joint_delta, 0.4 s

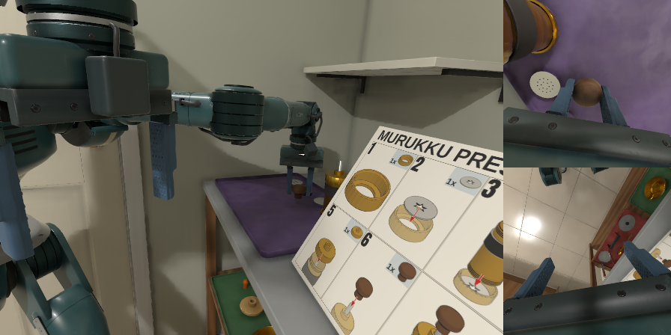R joints 114 12 -91 88 -67 94 -103, 416 15 230, 0 0 -100, 0 100 0, 110. L joints 89 8 94 86 91 86 -161, 358 591 53, 1 0 -100, -92 -38 -1, 39. Torso joints 312. Camera 628 -105 330, -50 82 -28, 85 53 3

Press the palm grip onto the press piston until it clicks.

L581494422454427579548486
